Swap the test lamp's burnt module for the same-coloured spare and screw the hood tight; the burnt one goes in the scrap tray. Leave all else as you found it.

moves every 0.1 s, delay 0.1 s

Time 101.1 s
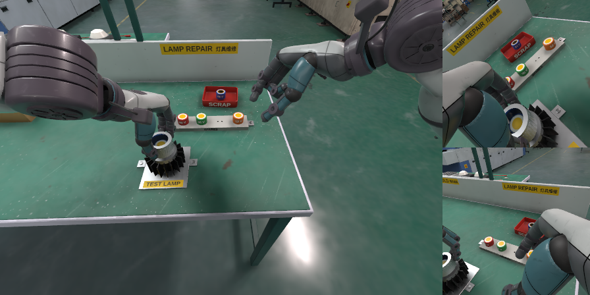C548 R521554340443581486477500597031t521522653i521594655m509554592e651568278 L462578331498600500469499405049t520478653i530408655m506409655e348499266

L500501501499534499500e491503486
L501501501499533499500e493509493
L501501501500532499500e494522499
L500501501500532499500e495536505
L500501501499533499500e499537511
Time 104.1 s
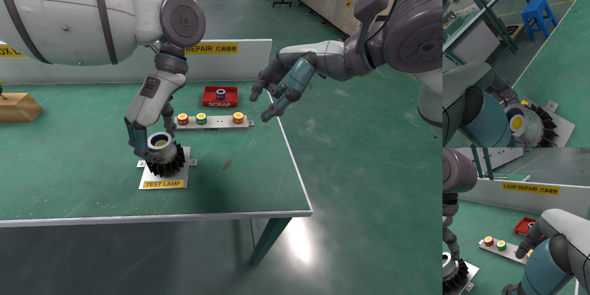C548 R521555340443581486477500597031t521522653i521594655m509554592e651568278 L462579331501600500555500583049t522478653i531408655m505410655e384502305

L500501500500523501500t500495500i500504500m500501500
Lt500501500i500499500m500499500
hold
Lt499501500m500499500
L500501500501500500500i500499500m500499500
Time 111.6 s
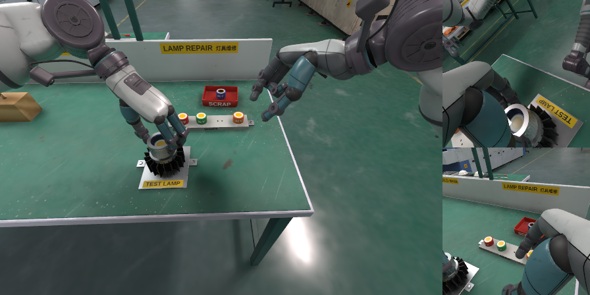C548 R521554339443581486477500597031t521522653i521594655m509554592e651568279 L462578331501600501408500540050t523478653i531407655m506408655e351518277

L501500501499522501500
L501501501500535501500
L501501501499548501500e533502538
L501501501499554501500t500476495i499516497e539493540
L501500501500555501500e541487537
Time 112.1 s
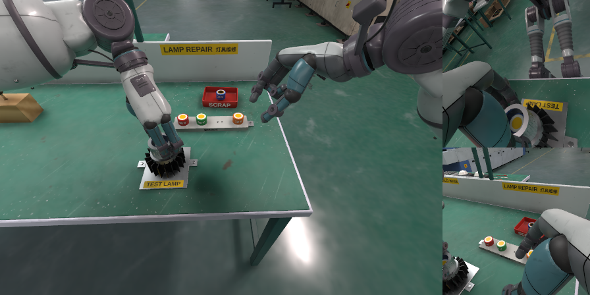C548 R521555340443581486477500597031t521522653i521594655m509554592e651568278 L462579332501600501442500582050t522478653i531407655m506408655e362521290

L501500500500556502500e538490532
L502501501500556502500t500474494e540473528
L503501501500556502500e541447520
L502500500501554502500e537442512
L502500500501549502500t501473494i499519496m500510497e526462507
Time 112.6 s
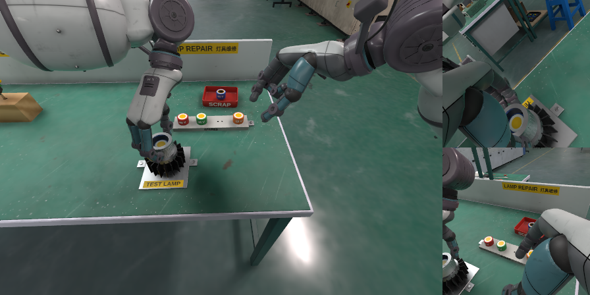C548 R521555339443581486477500597031t521522653i521594655m509554592e651568278 L462578332502600500537500593050t522477653i530406655m506408655e381507304

L501500500501540501500t500480496i499514497m500507498e519469502
L501500500501523501500t500494499i500504499m500502499
L502500500501508501500t500501500i500499500m500499500e507488500
L501500500
L500500500500500500500t499501500m500499500
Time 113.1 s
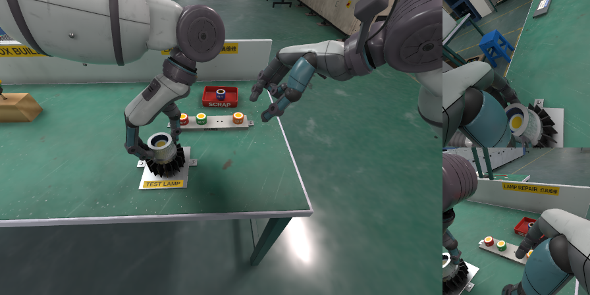C548 R521554339443581486477500597031t521522653i521594655m509554592e651568278 L462578332500600500582500558052t523478653i530405655m506406655e389493306

L500500500t499501500i500500501
Lt499503500i500497500m501497500
L501500500500496500500t499507500i500494500m501493500
L500500500500482500500t499506500i500494499m500494500
L500500500500467500500i500498500e493503497
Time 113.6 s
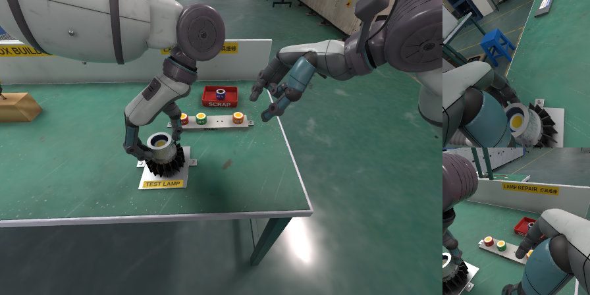C548 R521554339443581486477500597031t521522653i521594655m509554592e651568278 L462578331500600500579500561063t522483653i530400655m506401655e389493306

L499500500500455500500t500501500e487503493
L499500500500448499500e480503488
L499500500499445499500e472506483
L499499500499444499500e468504478
L499500500500444499500e461515474
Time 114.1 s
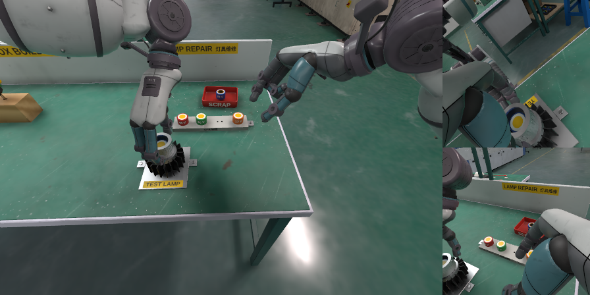C548 R521555340443581486477500597031t521522653i521594655m509554592e651568278 L462579332500600500505500600066t522486653i530399655m506399655e382495301

L499499500500444499500
L498500500500444499500i499500500
L499499500500444498500e455516458
L500499499500444498500
L500499499500446498500e464501454
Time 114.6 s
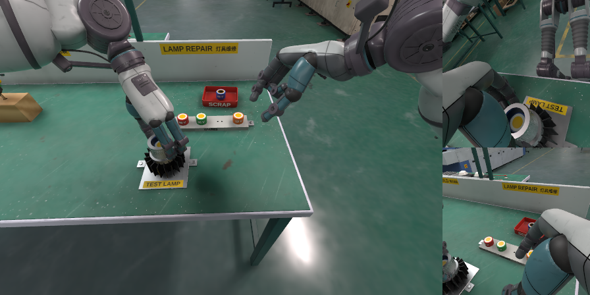C548 R521555339443581486477500597031t521522653i521594655m509554592e651568278 L462579332499600500418499558067t522486653i530399655m506399655e361501285

L500499499501450498500
L500499499501455499500e480483462
L500499499501460499500
L501499500501467499500e495477478
L501500500501471499500
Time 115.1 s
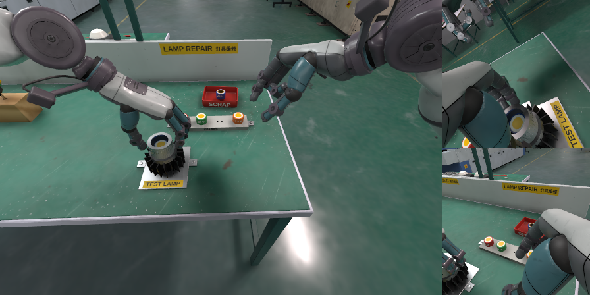C548 R521554339443581486477500597031t521522653i521594655m509554592e651568278 L462578332499600499402499479067t522486653i529399655m506399655e349496266

L500500500501473499500
L500500499501474499500e499489489
L500500499501474500500e495503493
L500500499501473500500e494513497
L500500500500473500500e494518501
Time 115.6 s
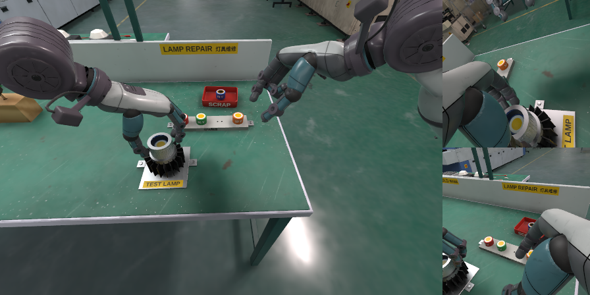C548 R521555340443581486477500597031t521522653i521594655m509554592e651568278 L462579331500600500423500436067t522486653i529399655m506399655e348489260

L500499500500472500500e495524506
L500500500501468500500e497529512
L500500501501463500500e502532521
L500500501500459500500e511530532
L500500500500455501500
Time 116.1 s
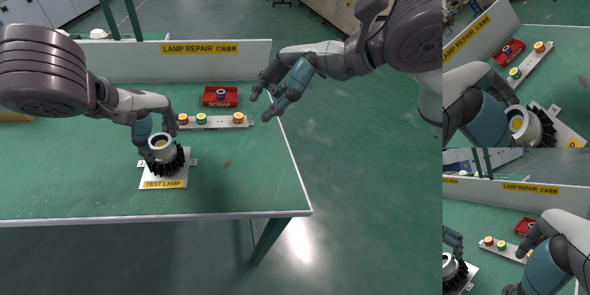C548 R521554339443581486477500597031t521522653i521594655m509554592e651568278 L462578331501600500471500404067t522486653i529399655m506399655e347501264

L501500499500452501500
L502500500500449501500e545487554
L501501500499446501500
L501501500499445502500e553487552
L501501499499446502500e555476543
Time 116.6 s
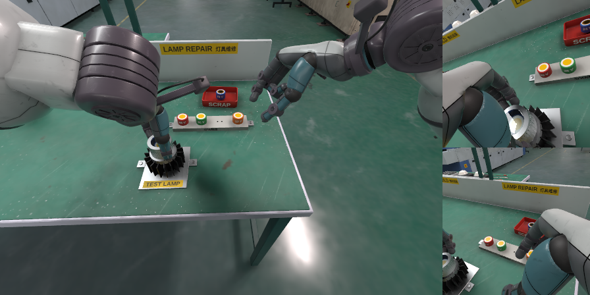C548 R521555339443581486477500597031t521522653i521594655m509554592e651568278 L462578332502600500558499418067t522486653i529399655m506399655e363503287

L501500499499452503500e552461530
L501499499498461502500t500498500i500502500m500502500e541468519
L500499498498477502500t500494500i500505500m500506500
L499500499t500491500i500508500m500509500
L499501500499499501500t499489500i500510500m500510500
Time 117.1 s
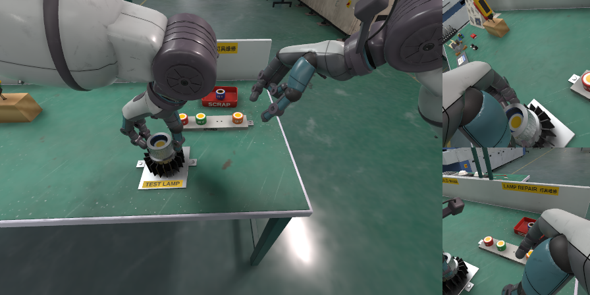C548 R521554339443581486477500597031t521522653i521594655m509554592e651568278 L462578331500600500596500471059t522482653i529402655m506403655e383491300

Lt499496500i500500499m500505500
L501500499t500495499i500505499m500502499
Lt501482497i500514498m500506498
L500500499500504500500t502470492i500523495m500511496
L500500499500518500500t503467491i500524494m500513496
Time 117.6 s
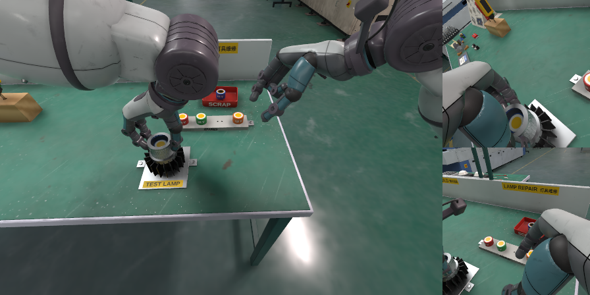C548 R521554339443581486477500597031t521522653i521594655m509554592e651568278 L462578331500600500596500471050t522476653i530406655m506407655e384491301

L500500500500533500500t503466491i500526494m501514496e479500484
L500499500500545500500e468500474
L500500500500552499500e456504463
L500500500501555499500
L500499500501555499500e448516449
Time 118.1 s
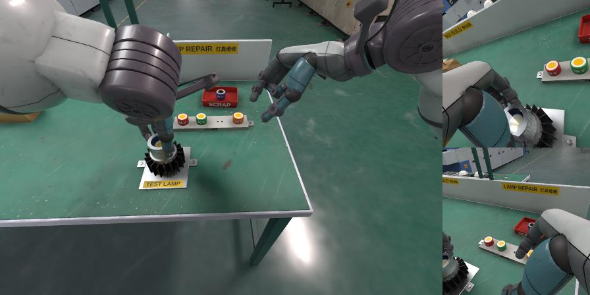C548 R521555340443581486477500597031t521522653i521594655m509554592e651568278 L462579331499600499553499415048t521476653i531407654m506408654e371491291

L500499500501552500500
L500499501501548499500e460518452
L499499501500544499500
L499499501500540499500
L500500501500538499500e483510475
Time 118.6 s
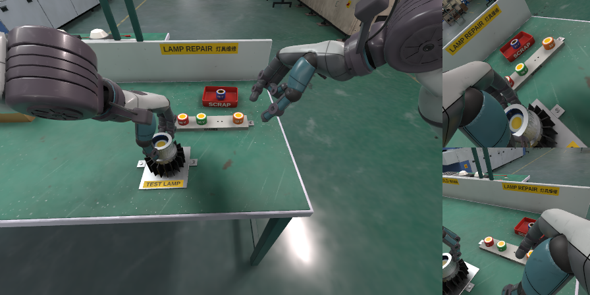C548 R521554339443581486477500597031t521522653i521594655m509554592e651568278 L462579331498600499469499405048t522477653i531408655m506409654e349499268

L500500501500535498500
L500500501500533499500
L500500501500532499500
L500500502499532499500e496520502
L500500501499532499500i498523495m500512497e498531508
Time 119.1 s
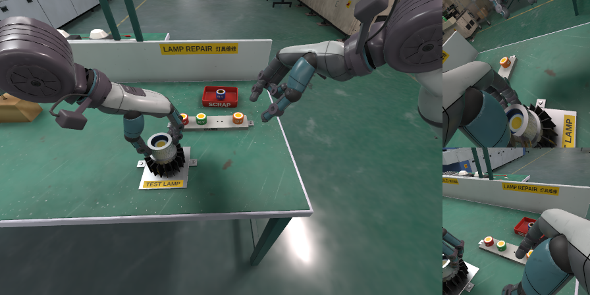C548 R521555340443581486477500597031t521522653i521594655m509554592e651568278 L462579331499600501419500441048t522477653i531408655m506409654e344503260

L500500501499533499500
L500500501499533499500
L501500501499527499500
L501500501499519500500
L501500501499515500500
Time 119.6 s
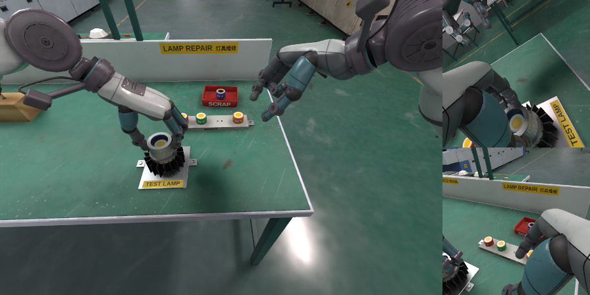C548 R521554339443581486477500597031t521522653i521594655m509554592e651568278 L462578331500600501400500491048t524477653i530407655m505409655e345514265

L501500501499515500500
L501500501499515500500e507501512
Re500499499 L501500501499514500500
L501500501499514500500
L501500501498515500500t499464490e508504514
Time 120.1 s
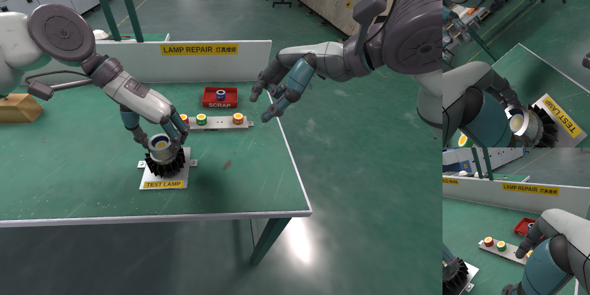C548 R521555340443581486477500597031t521522653i521594655m509554592e651567278 L462579332500600502401500517048t524477653i530407655m505410655e348517271

L501500501498517500500
L501500501499518500500
L501500500499518500500
L501500501499518501500e512501517
L501500501499519501500
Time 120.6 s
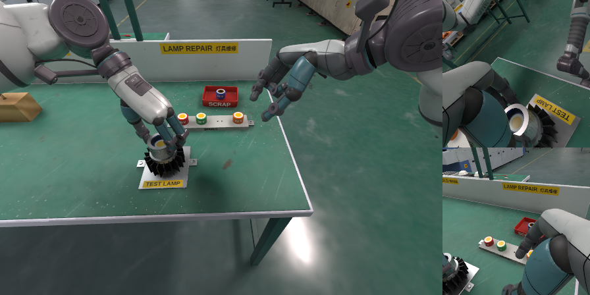C548 R521554339443581486477500597031t521522653i521594655m509554592e651568279 L462578331501600501411500546048t523477653i530407655m505409655e352519278

L501500501499524501500e518499522
L501500501499538501500
L501500501500550501500e536499539
L502501501499555501500t499465490m502512496e541491540
L502500501499554502500e539489535
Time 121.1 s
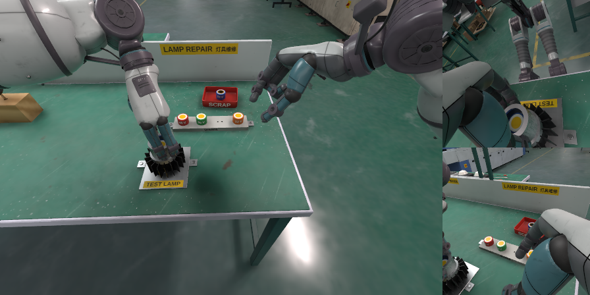C548 R521555340443581486477500597031t521522653i521594655m509554592e651568278 L462579332502600501457500590048t523476653i530407655m505409655e363520291

L502500500500548502500e535492529
L502500500500541502500e530481521
Re500499499 L502500500500535502500e526469515
L502500500500530502500e525462510
L502500500500528501500e523463507
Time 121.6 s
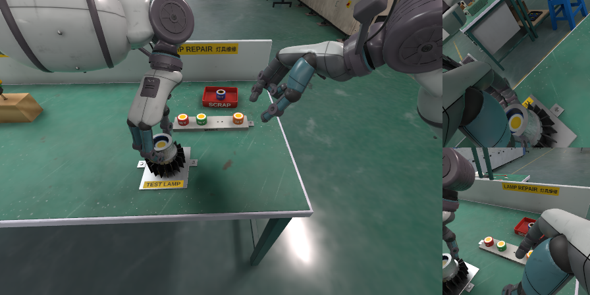C548 R521555340443581486477500597031t521522653i521594655m509554592e651568278 L462579332501600500532500595048t522476653i530407655m506408654e379511304

L502500500500528501500e521467505
L502500500501528501500e516478504
L502500500501528501500
L501500500500528500500e509493503
L500500501500525500500e507487500
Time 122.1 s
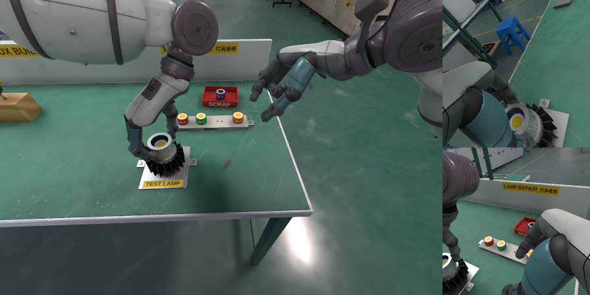C548 R521554339443581486477500597031t521522653i521594655m509554592e651568279 L462579332500600500572500569047t529475653i528406655m505409654e387498306

L500500500500499500500t489467491i501526494e500500500
hold
Lt487467490
hold
L502500499
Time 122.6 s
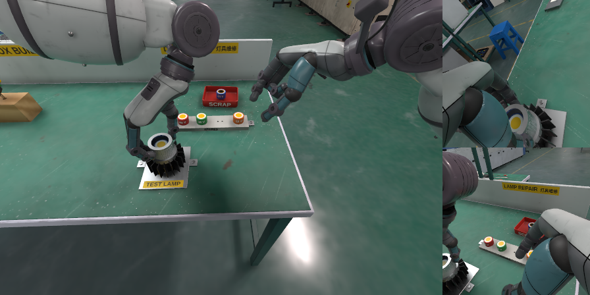C548 R521555339443581486477500597031t521522653i521594655m509554592e651568278 L462579332501600500574499567048t527476653i529407655m506408654e387497305

L500500500500500500500
hold
Lt490466490i500524494
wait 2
L500500500500500500500t489466490
hold
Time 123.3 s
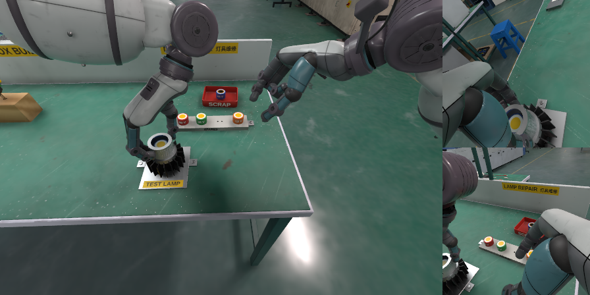C548 R521554339443581486477500597031t521522653i521594655m509554592e651568278 L462579332501600500573499568048t526476653i529407655m506408654e387497305

hold
hold
L500500500500500500500
hold
hold
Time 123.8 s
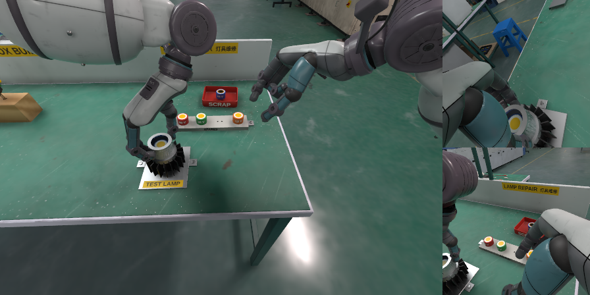C548 R521554339443581486477500597031t521522653i521594655m509554592e651568278 L461579332501600499571499571048t524476653i529408655m506407654e386498305

Lt490466490
Lt495476495i501516497m501510498
L502500499500504500500t497493499i500505500m500503500
L503500498500506501500t500501500i500499500m500499500
L503501498500506501500
Lm500499500
Lt499500500i499500500m500499500
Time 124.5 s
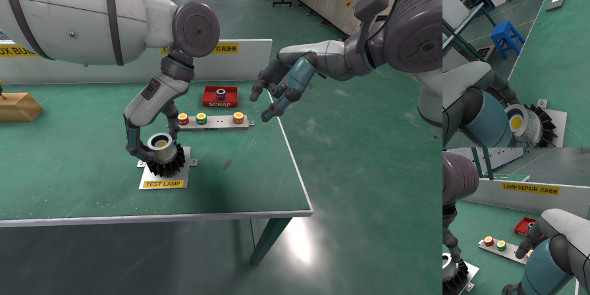C548 R521554339443581486477500597031t521522653i521594655m509554592e651568278 L462579331501600499574500567053t525479653i529405655m506406655e387498306

Lt499503500i499498500m500496500
Lt498507500i500494500m500493500
Lt497510499i501490499m500491500
Lt498510500i501490500m500490500
L500497500t499505500i501495500m500494500
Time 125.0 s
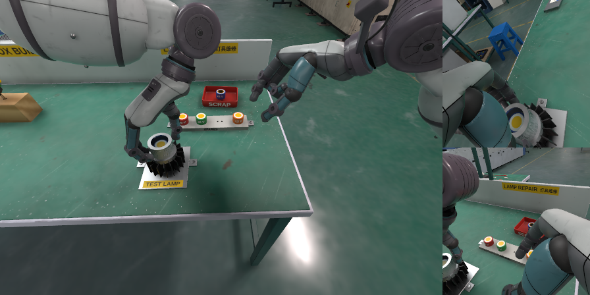C548 R521554339443581486477500597031t521522653i521594655m509554592e651568278 L462579331501600499575500566066t523485653i529399655m506399655e387498306

L500489500t499502500m500498500
L500480500e498488495
L498473499e498484493
L496471497501500500500e494483490
L490473492505500499500e486484484
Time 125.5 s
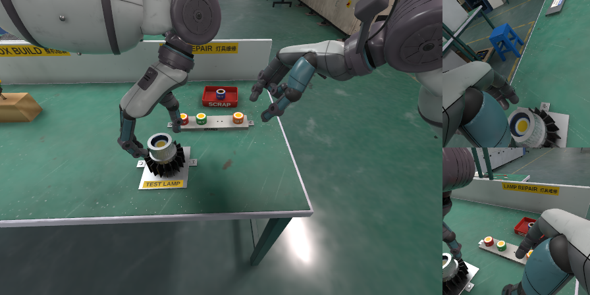C548 R521554339443581486477500597031t521522653i521594655m509554592e651568278 L462572331501600499575500566076t522490653i530394655m506394655e387494304

L483477486510500499500e475485476
L475480479514500499500e466487468
L470483475516500498500e459489460
L468484473517500498500e458492456
L468484473517499499500e460495455
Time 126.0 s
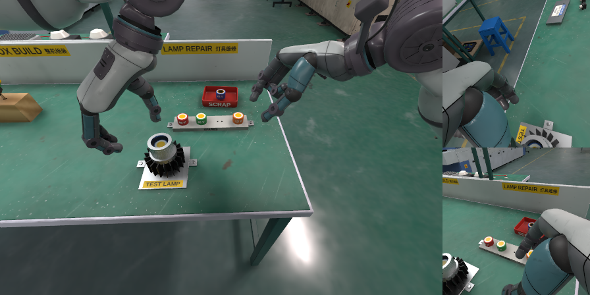C548 R521555339443581486477500597031t521522653i521594655m509554592e651568278 L452560324503598519575485565076t521491653i530394655m506394655e373486290

L470485475516499499500e462499455
L473487478514500499500e466503458
L479490483510500499500e475504467
L485493488507500499500e483503475
L493497495e492502488
